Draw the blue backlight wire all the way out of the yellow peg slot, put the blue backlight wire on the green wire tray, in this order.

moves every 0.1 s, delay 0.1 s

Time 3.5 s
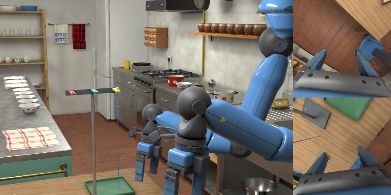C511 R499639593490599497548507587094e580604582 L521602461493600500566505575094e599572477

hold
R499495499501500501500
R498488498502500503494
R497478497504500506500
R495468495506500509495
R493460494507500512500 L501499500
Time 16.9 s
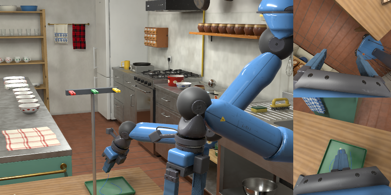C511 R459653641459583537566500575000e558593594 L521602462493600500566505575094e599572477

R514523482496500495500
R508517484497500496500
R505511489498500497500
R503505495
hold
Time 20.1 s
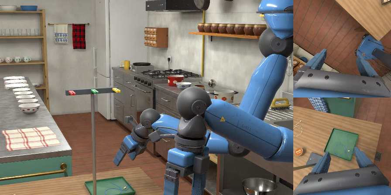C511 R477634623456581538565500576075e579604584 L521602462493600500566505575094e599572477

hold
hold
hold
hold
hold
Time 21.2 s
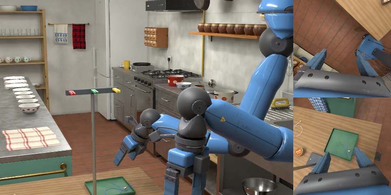C511 R477634623456581538565500576075e579604584 L521602461493600500566505575094e599572477

done
